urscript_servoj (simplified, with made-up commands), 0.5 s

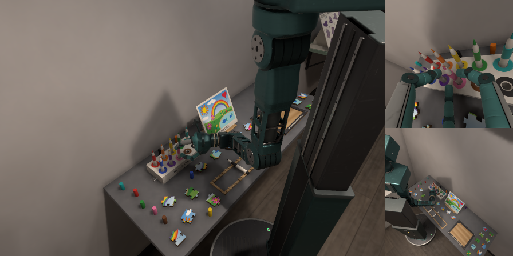R joints 69 -8 74 99 -83 40, 388 -194 107, 86 -11 -50, -50 -42 -76, 34, tips 0 -26 152, 22 13 152, -21 12 152. Torso joints 817. Base. Camera 204 564 873, 12 -76 -64, -99 -11 -7
servoj([1.2087, -0.1399, 1.2924, 1.7341, -1.4535, 0.7016])
rq_move(196)
set_thumb([0.000, -0.026, 0.152])
set_index([0.022, 0.013, 0.152])
set_middle([-0.021, 0.012, 0.152])
set_torso([0.817])
set_base([0.000, 0.000, 0.0000])

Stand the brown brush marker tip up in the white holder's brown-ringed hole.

servoj([1.3026, -0.1887, 1.3954, 1.6944, -1.5321, 0.7667])
rq_move(204)
set_thumb([0.000, -0.024, 0.152])
set_index([0.021, 0.012, 0.152])
set_middle([-0.020, 0.011, 0.152])
set_base([0.000, 0.000, -0.0003])
